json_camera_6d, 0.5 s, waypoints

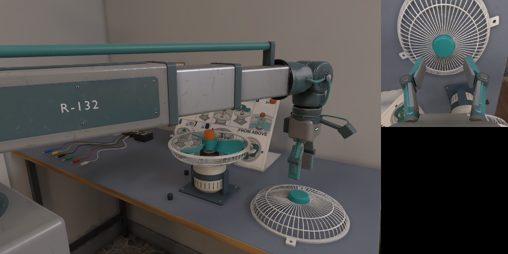R 273 105 674, 2 96 27, -71 21 -68, 63. Base. Camera 412, -2 -96 -27
{"arm": {"position": [0.273, 0.105, 0.674], "rotation": [0.706, 0.182, -0.684, -0.708, 0.206, -0.676], "gripper": 0.063}, "base": [0.000, 0.000, 0.000]}

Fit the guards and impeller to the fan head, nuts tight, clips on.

{"arm": {"position": [0.276, 0.166, 0.691], "rotation": [0.753, 0.165, -0.637, -0.658, 0.219, -0.720], "gripper": 0.062}, "base": [0.000, 0.000, 0.000]}
